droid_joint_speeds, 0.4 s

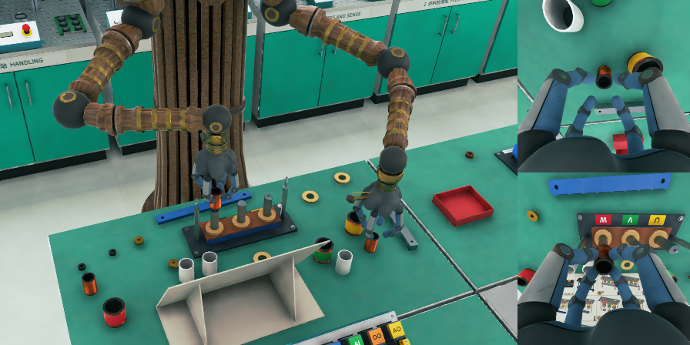R joints 41 81 -89 113 82 -94 21, 616 -117 203, 0 0 -100, 63 77 0, 33, tips 0 -27 178, 27 0 178, 0 26 178, -25 0 178. L joints 47 83 -100 76 -95 79 -109, 789 367 101, 0 0 -100, -76 -65 0, 52, tips 0 36 179, 36 0 179, 0 -36 179, -36 0 179. Torso joints 336. Base. Camera 1941 -467 1478, -71 26 -65, 30 95 6

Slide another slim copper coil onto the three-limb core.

[0.01, -0.03, -0.03, -0.02, -0.04, 0.02, -0.02, 0.91, 0.000, 0.000, 0.000, 0.000, 0.000, 0.000, 0.000, 0.000, 0.000, 0.000, 0.000, 0.000, 0.00, 0.00, 0.00, 0.00, 0.00, 0.00, 0.00, 0.73, 0.000, 0.000, 0.000, 0.000, 0.000, 0.000, 0.000, 0.000, 0.000, 0.000, 0.000, 0.000, 0.000, 0.000, 0.000, 0.000]
